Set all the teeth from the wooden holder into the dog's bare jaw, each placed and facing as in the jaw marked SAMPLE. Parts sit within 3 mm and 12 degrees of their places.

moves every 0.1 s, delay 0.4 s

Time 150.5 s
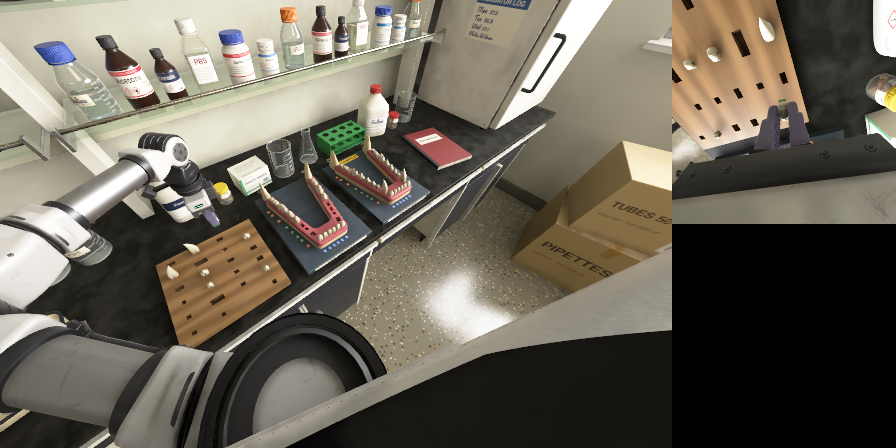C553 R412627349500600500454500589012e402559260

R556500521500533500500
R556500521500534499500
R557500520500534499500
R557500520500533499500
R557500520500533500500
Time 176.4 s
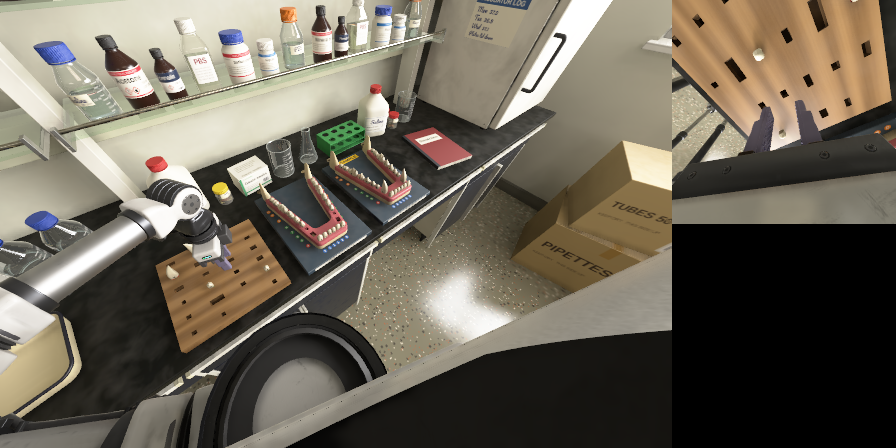C553 R419634314501600500454500589030e403559227

hold
hold
R500500501
hold
hold
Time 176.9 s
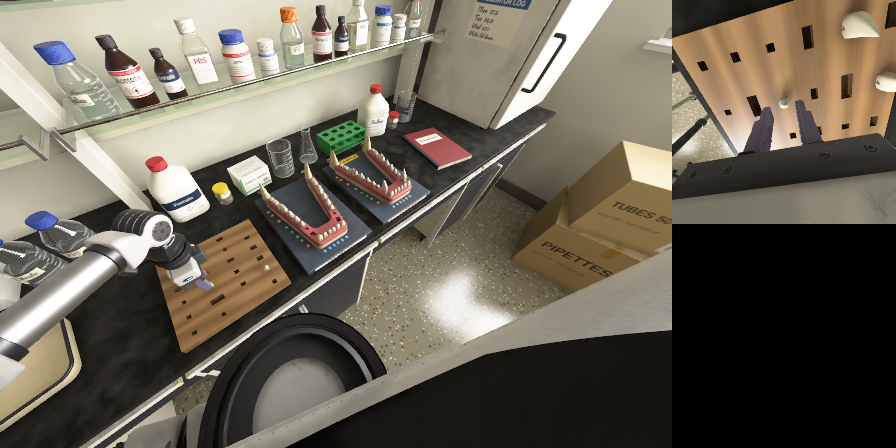C553 R410641307501600500439500579030e405562220

R500505500
R500510500
R500513500
R501512500
R501510500
R500508500
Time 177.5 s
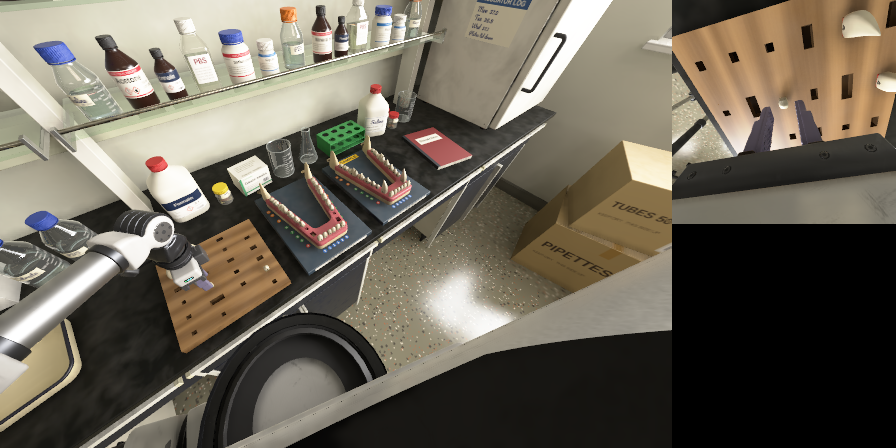C553 R410642307500600500439500579030e404563220

hold
R500502501
hold
R500500500500500500479
hold
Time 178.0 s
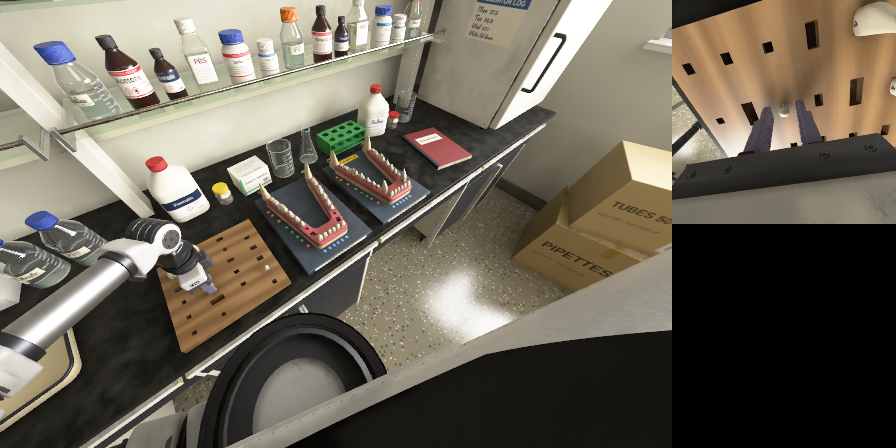C553 R410648307500600500439500579030e404565221

hold
hold
hold
hold
R500500500500500500497
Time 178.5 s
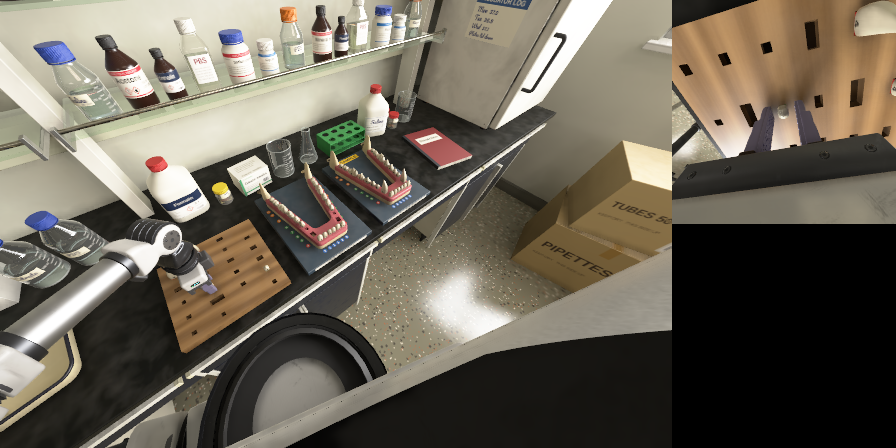C553 R410648307500600500439500579014e404565221

R500500500500500500497
R500500500500500500497
R500500500500500500497
R500500500500500500505
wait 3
R500492500
R500482500
R501470500
R503464502499502500500
R511463508499507500500
R522468515500514500500
R536480524500523500500
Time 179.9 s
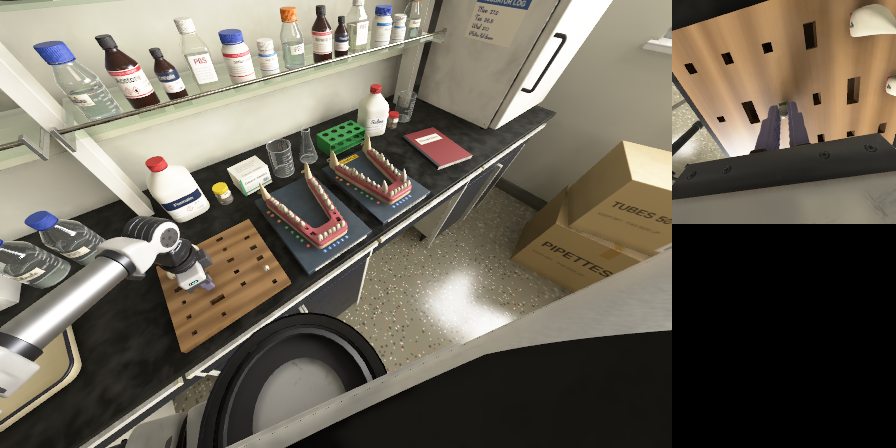C553 R410643307500600500439500579012e405562220

R546492531500529500500
R551499535500532499500
R552500536500533499500
R552500536500533500500
R552500536500534500500
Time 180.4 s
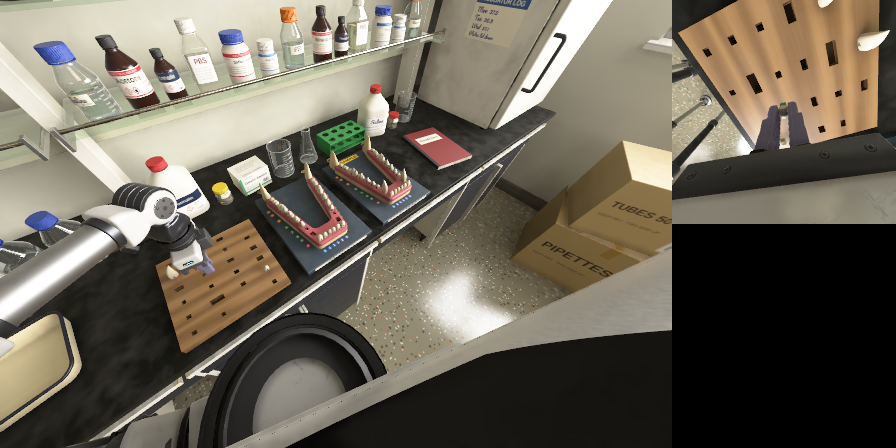C553 R421629315500600500459500591012e403556230

R552500536500534500500
R552500535501533499500
R552500535501532499500
R550500533500531500500
R541501528500526500500
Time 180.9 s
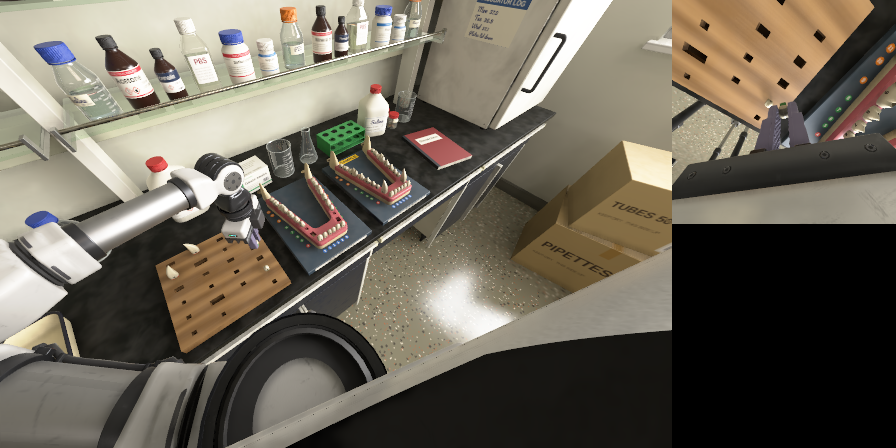C553 R446629332500600499516501599012e402557259

R530503520500519500500
R516504511501511500500
R506504505
hold
hold
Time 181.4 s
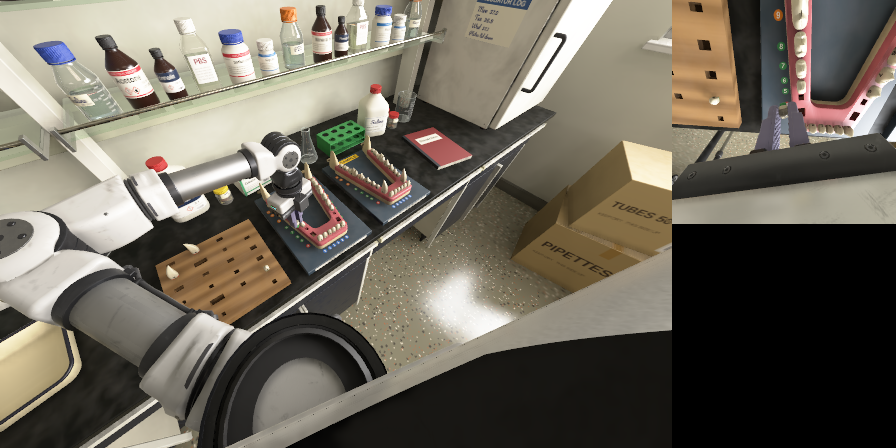C553 R471629349500600499564501577012e410560285

hold
R500509499
R500518499e498513501
R500520500
R500514501
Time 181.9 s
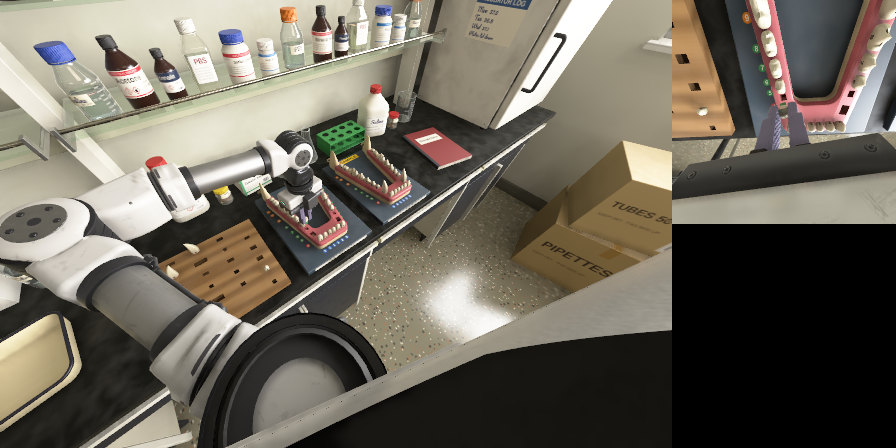C553 R472630351500600500567500574012e411560287

R500509500
R500508500
R499507500
R499507500
R500506500
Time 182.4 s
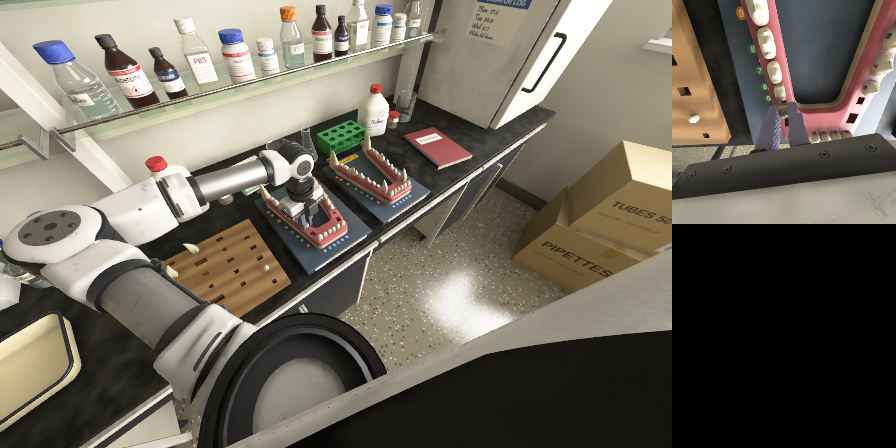C553 R472637350500600500567500574012e410565288

R500504500
R500502500
hold
hold
R500501500500500500518
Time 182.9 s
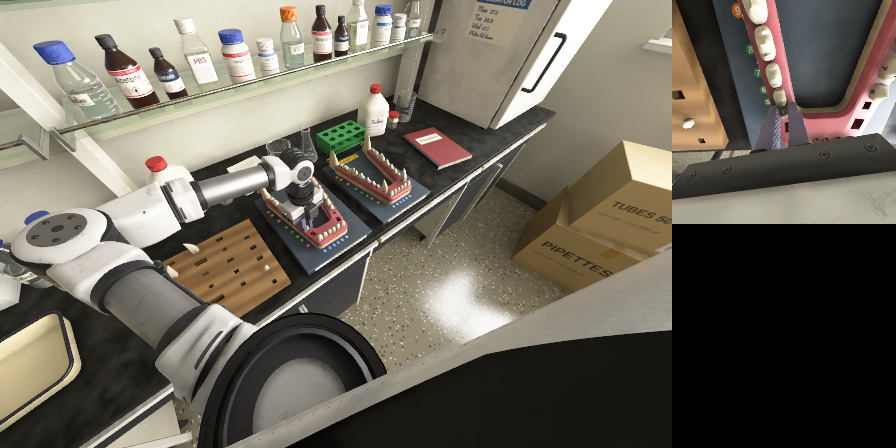C553 R472640351500600500567500574012e410566288

hold
hold
hold
hold
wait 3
R500493500
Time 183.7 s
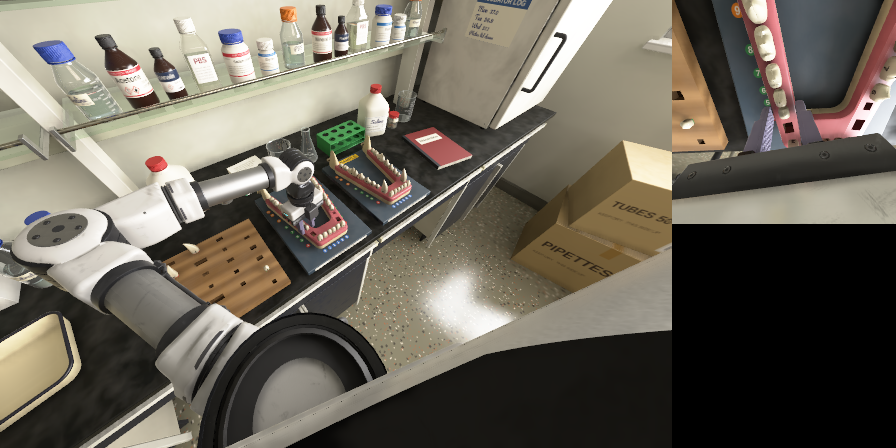C553 R472640350500600500567500574030e410567288

R500486500
R500481500
R498482498500498500500
R495488494500492499500
R490496489500486499500
R485500483500478500500
R481500479500471500500
R478500476499467500500
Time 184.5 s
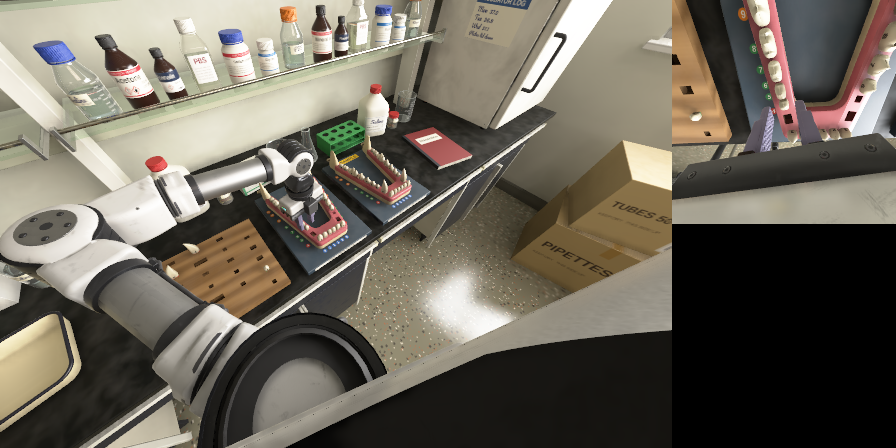C553 R472633350500600500566500575030e410563285

R477500475499467500500
R478500475499467500500
R478500475500467500500
R478500475500467500500
R477501475500467500500
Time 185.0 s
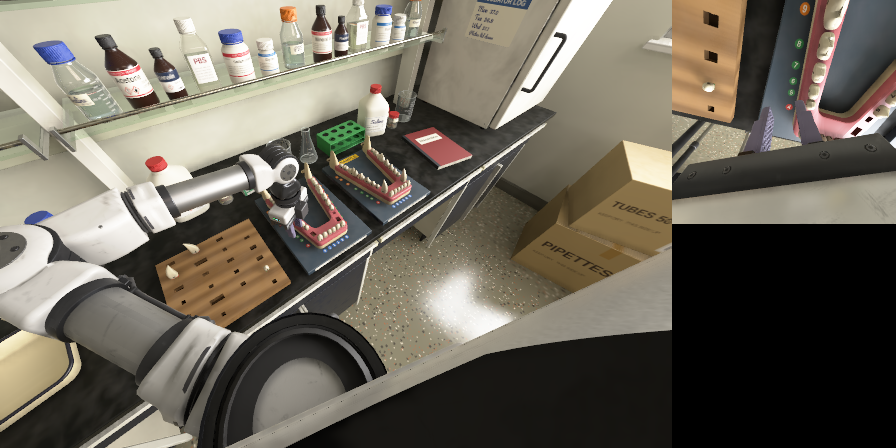C553 R464633340500600500527500596030e405560272

R478503475500467500500
R479506476500468500500
R483512481499474500500
R487517486499481500500
R493517492500489500500
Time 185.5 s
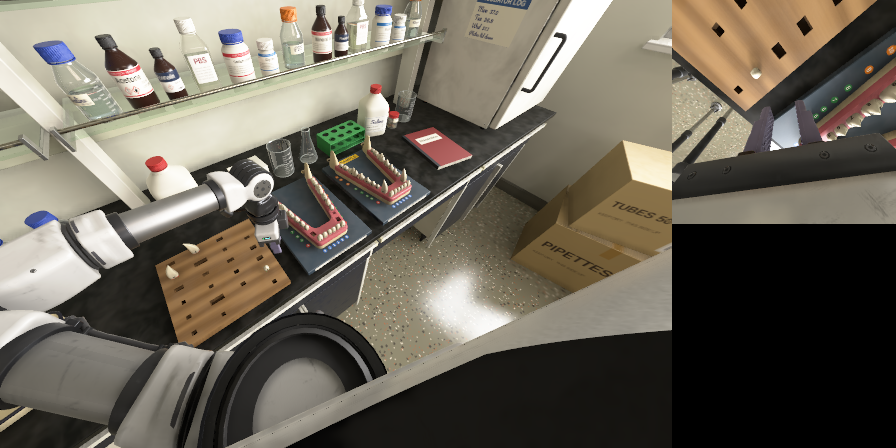C553 R451633327500600500464500593030e402557253

R497514497
hold
R500503500
R500500500
hold
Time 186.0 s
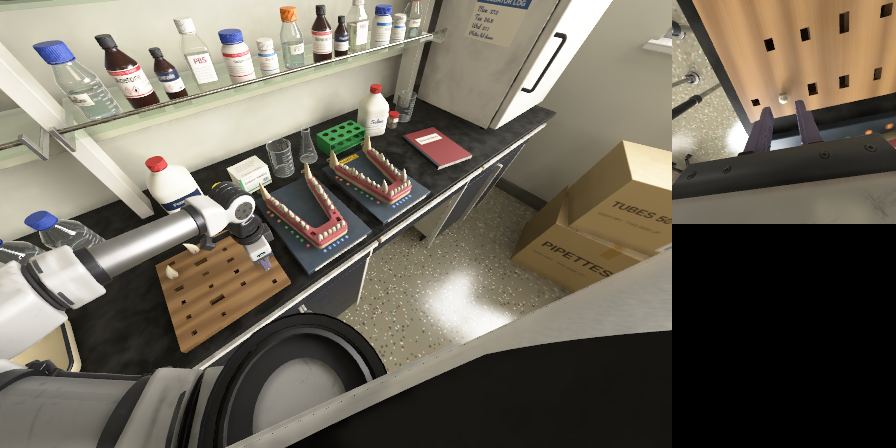C553 R446640320501600500439500579030e401559245

hold
R500505500
R499510499
R500513499
R500513500
R500511500
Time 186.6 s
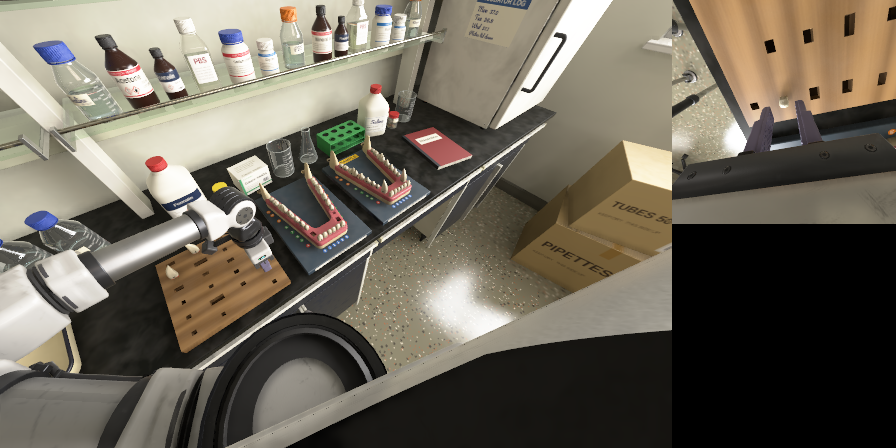C553 R446641320500600500439500579030e401559246

R499508500499500500500
R500504500
hold
hold
R500500499500500500479
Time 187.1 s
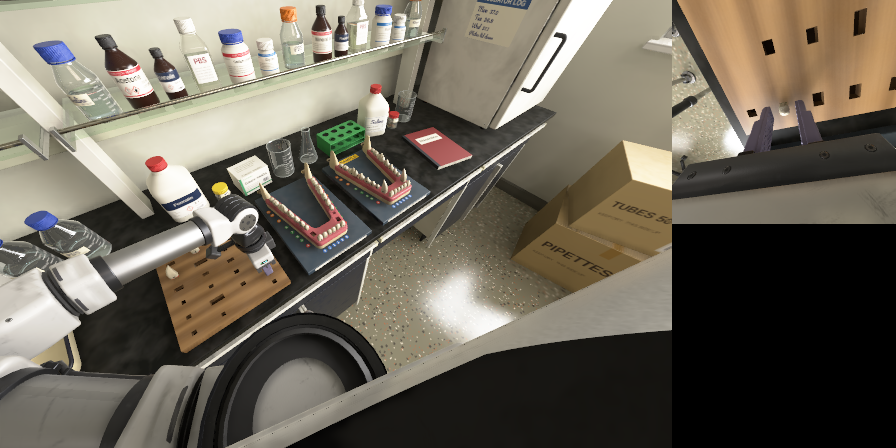C553 R446647320500600500439500579030e401562247

hold
hold
hold
hold
hold
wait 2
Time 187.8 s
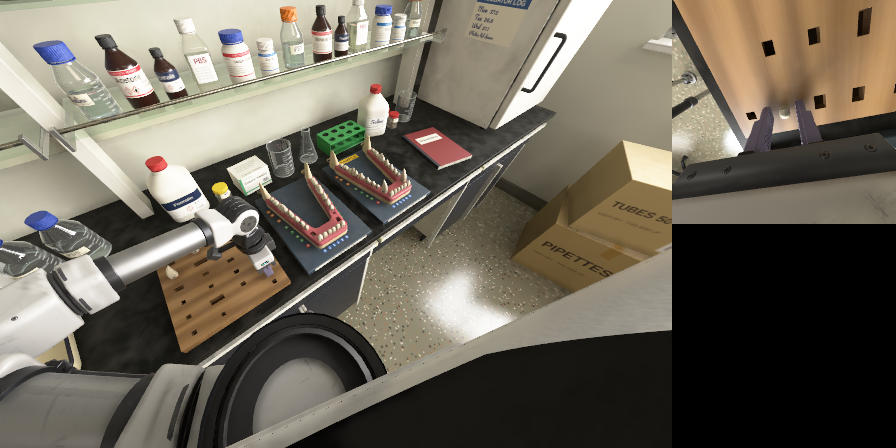C553 R446648320500600499439501579024e400563247

R500500500500500500497
R500500500500500500497
R500500500500500500497
R500500500500500500497
R500500500500500500505
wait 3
R500492500
R500482501
R502470503500503500500
R506464506500506500500
R514463513500514500500
R522469521500523500500
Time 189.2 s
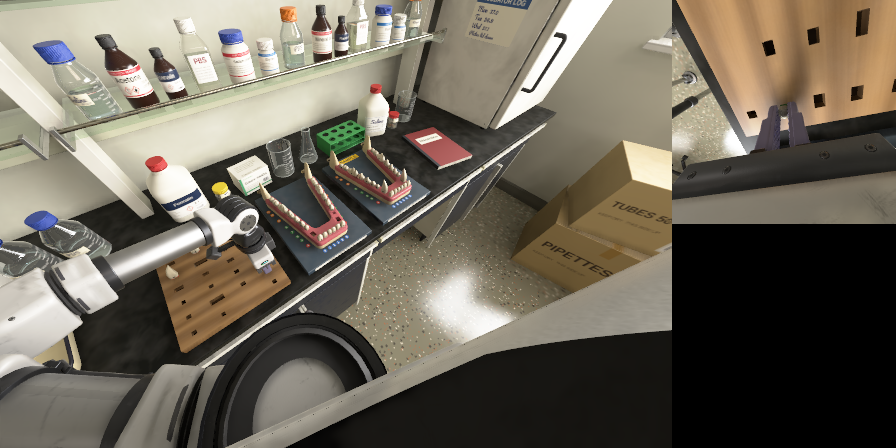C553 R446644320500600499439501579012e401561246

R529481527500529500500
R531493531500532500500
R532499531500533499500
R532500532501534499500
R532500531501533500500
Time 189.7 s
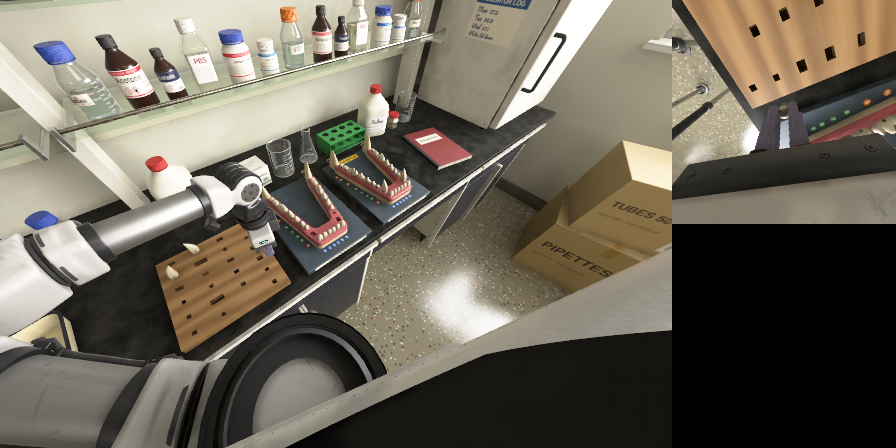C553 R454629328500600499464501593012e403554256

R532500531501533500500
R532500531500533500500
R532500531500533500500
R532500530501533500500
R532500530501533500500
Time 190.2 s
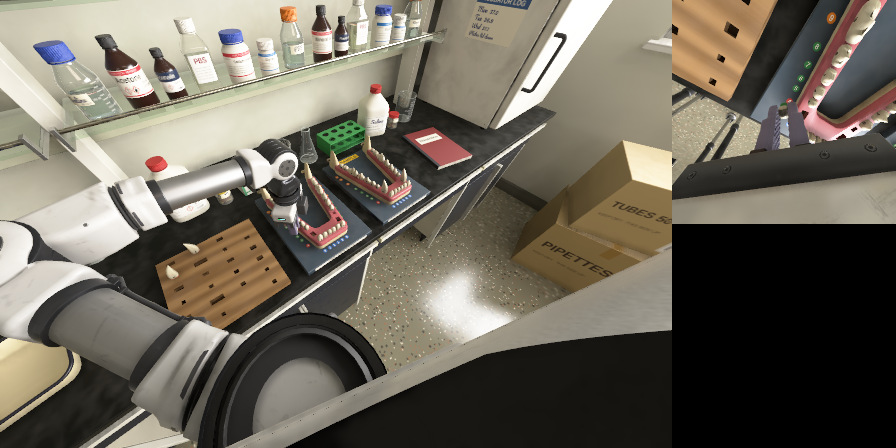C553 R469629343500600499521501598012e408558279

R531500530501533500500
R530501530500532500500
R525502524500526500500
R518503518500519500500
R510503510501511500500
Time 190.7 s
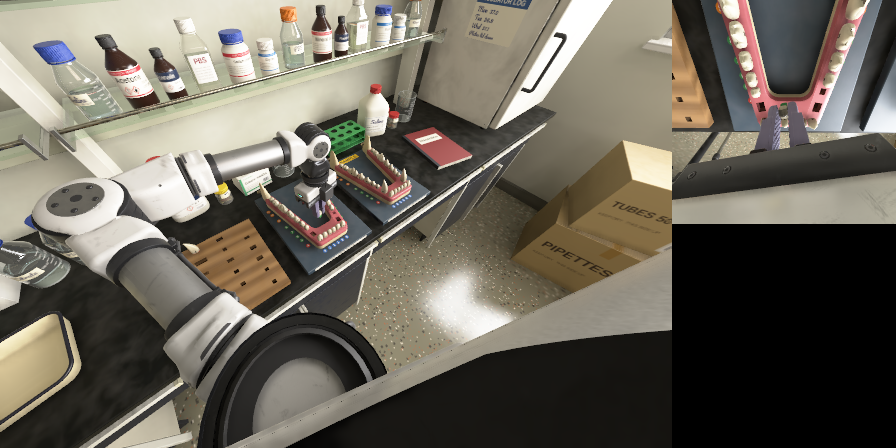C553 R485629359500600499571500571012e419561300

R504503504
hold
hold
R500500500
hold
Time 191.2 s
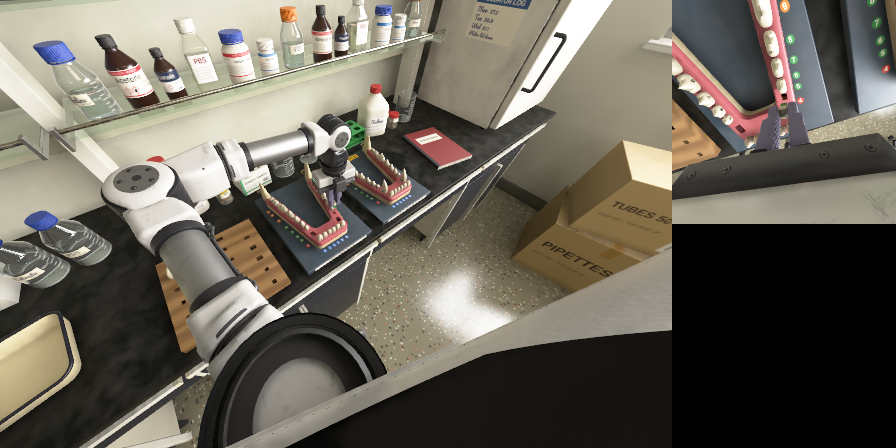C553 R493630367500600500588500547012e426563309

hold
R500508500
R500516499
R500517499
R500513500
R500509500
R500508500
R500508500
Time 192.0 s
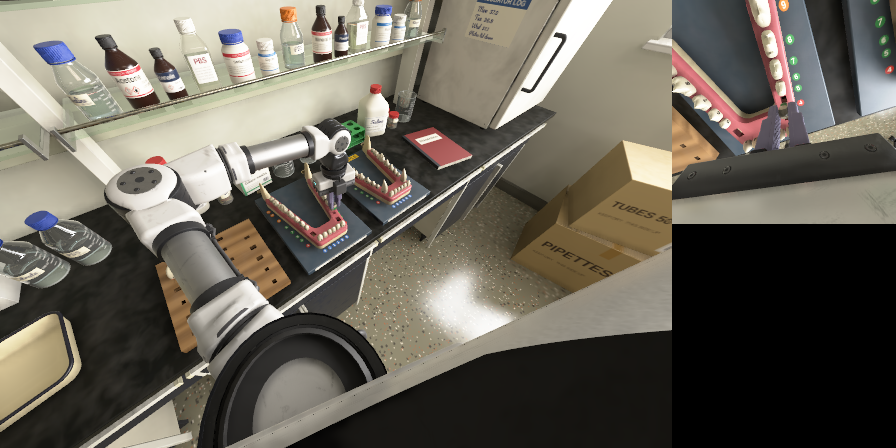C553 R493634367500600500588500547012e425566309

R500507500
R501506500
R501504500
hold
hold
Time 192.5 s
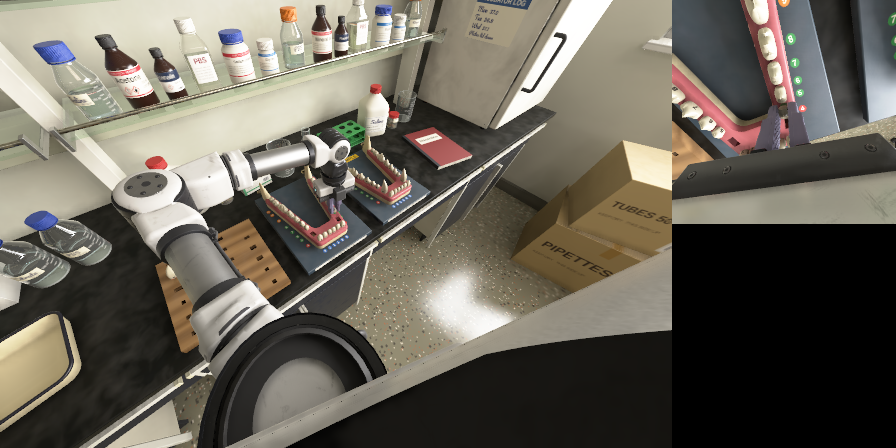C553 R493639367500600500588500547012e425568309

hold
R500500500500501500518
hold
hold
hold
hold
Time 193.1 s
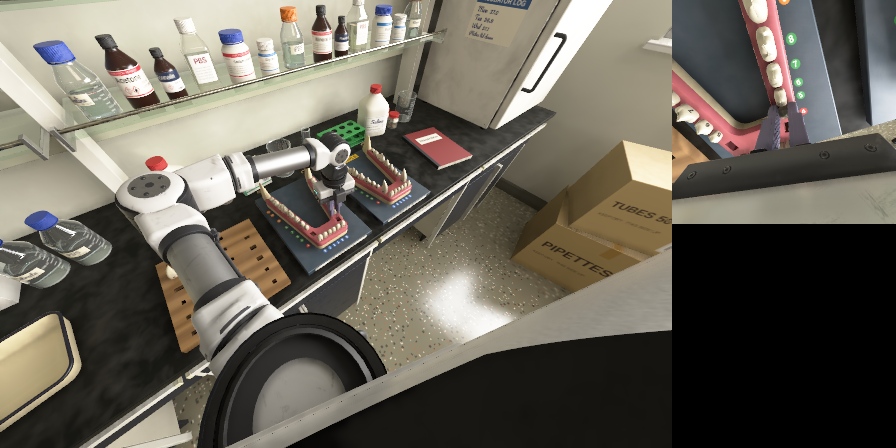C553 R493640367499600500589501546012e426568309

R500500500
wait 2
R500493500
R500486500
R499482499500499500500
R497483498500498500500
R486489494500494500500
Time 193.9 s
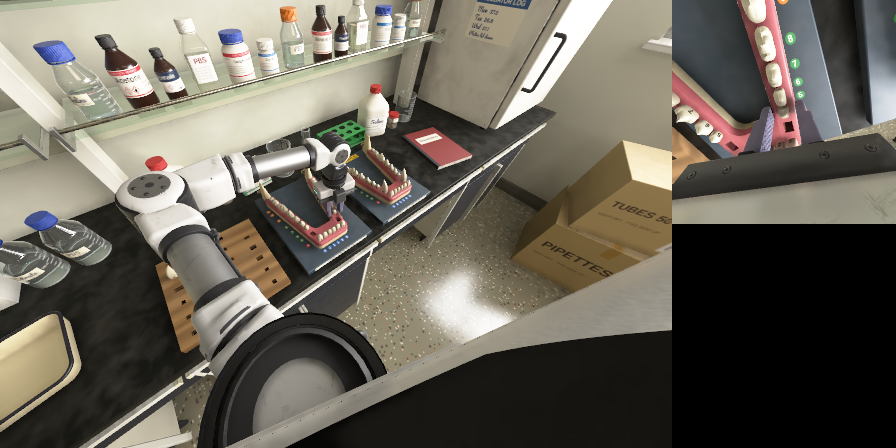C553 R493640367500600500589500546030e426568309

R473495488500488500500e481501479
R457500480500481500500e471501465
R446501475500476499500
R439500472499473500500
R438500472499472500500
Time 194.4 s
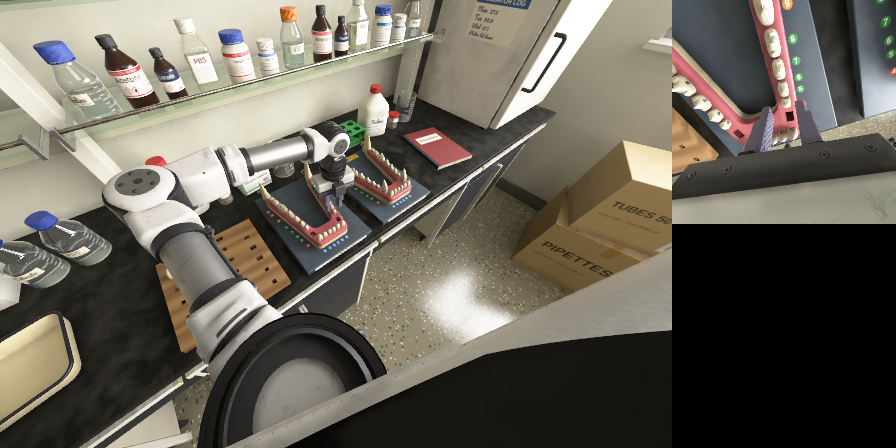C553 R490633365500600500586500551030e422565305

R438500472499472500500
R438501471500472500500
R437500471500473500500
R438500471499473500500
R438500472499472500500
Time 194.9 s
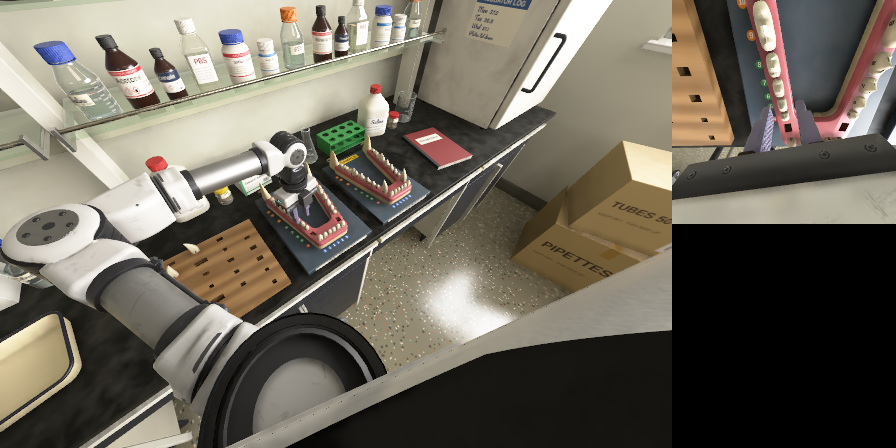C553 R462633352500600500557500583030e407564279

R438500472499472501500
R437500471500472501500
R437500471500472500500
R438500471500472500500
R438500472499473500500
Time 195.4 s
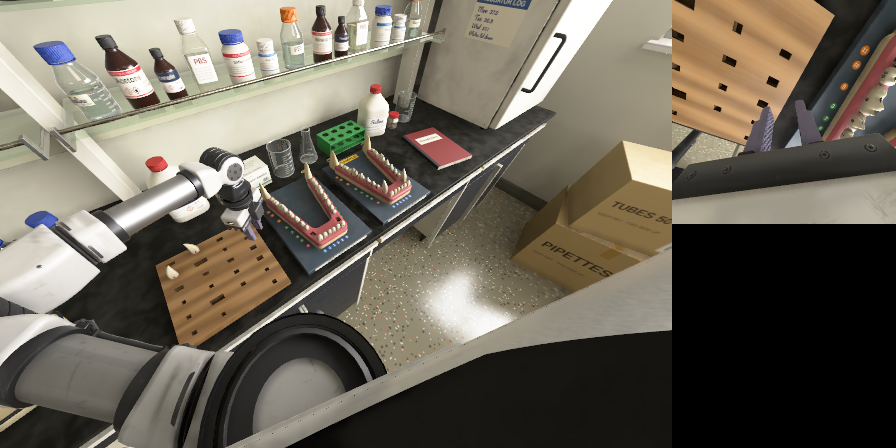C553 R431633338501600499511500599030e401562252

R439500472499473500500
R441501473500474500500
R452502477500478501500
R465503483500484501500
R481503492500491501500
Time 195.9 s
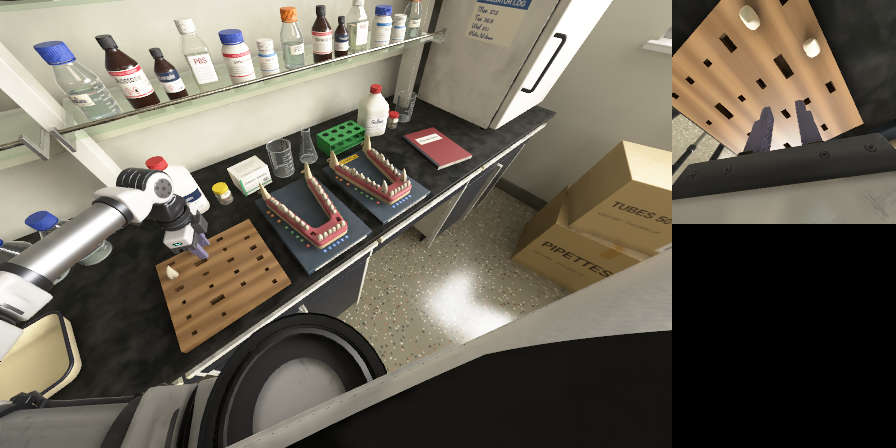C553 R397633322501600499460501591030e402562233

R492503497
R498502500
R500501500
hold
hold
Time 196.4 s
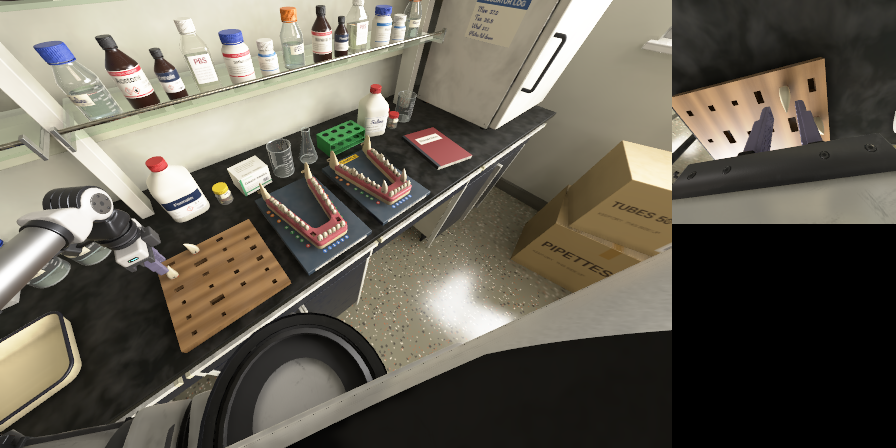C553 R382634314501600500438501579030e402563228

hold
R501509501
R501518501
R501524501
R501523500
R500519500
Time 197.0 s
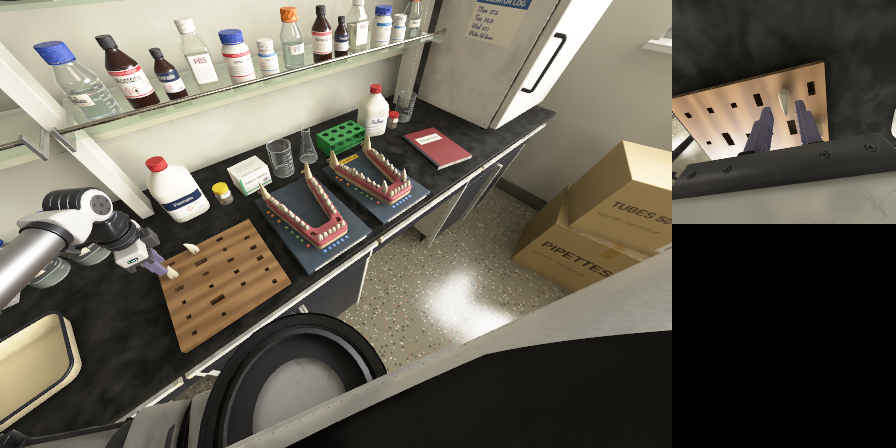C553 R382635314500600500439501579030e402563228

R500515500
R500511500
R500508500
R500504500
hold
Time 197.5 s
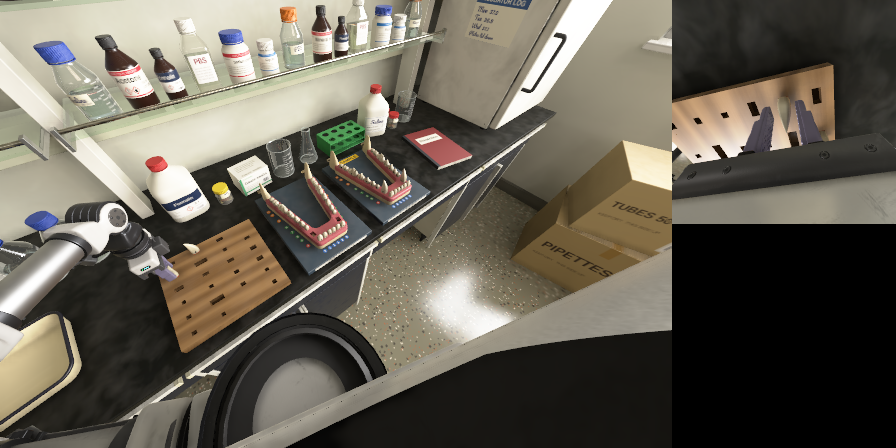C553 R382645314501600500439501579030e401568229

hold
R500500500500500500481
hold
hold
hold
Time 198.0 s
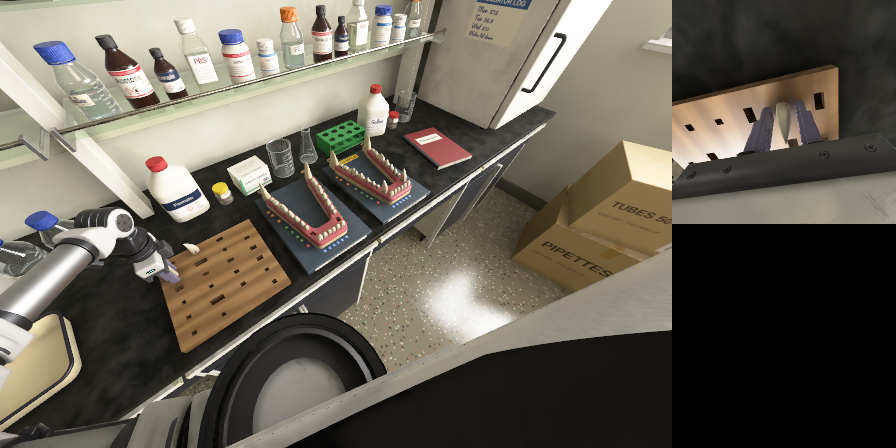C553 R382648315501600500439501579030e401569229

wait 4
R500491500
R500482500
R501469500
R504463501500499500500
R514461505500495500500
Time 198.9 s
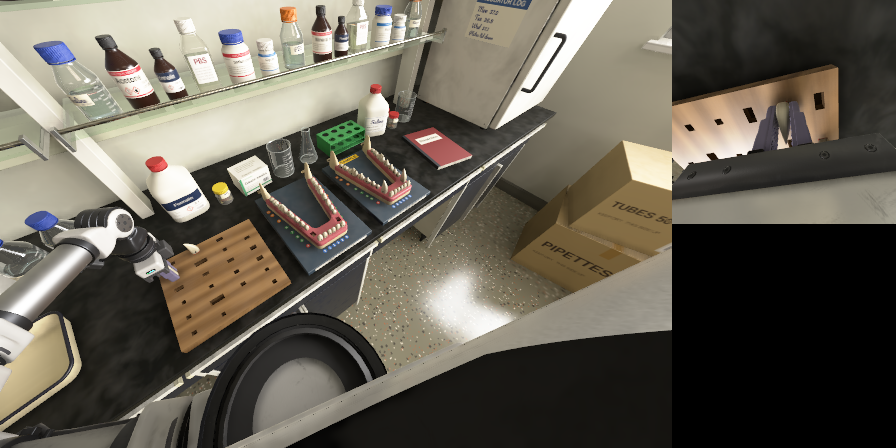C553 R382648315501600500439501579016e401569229

R527466511500491500500
R543478518500485500500
R555489523500481500500
R562497525500478499500
R564499525500478499500e498494528
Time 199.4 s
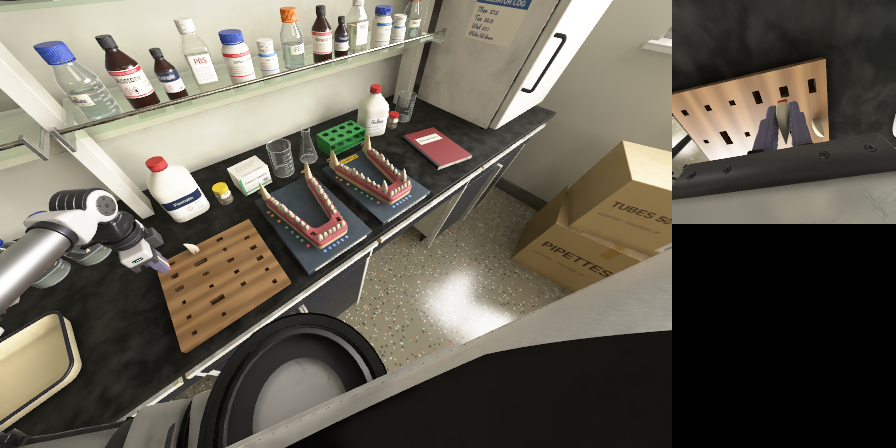C553 R387630316500600500434500575016e403559229

R565500525500478499500e499494533
R564500525500478500500
R564500525500477500500
R564500525500477500500
R564500525500477499500
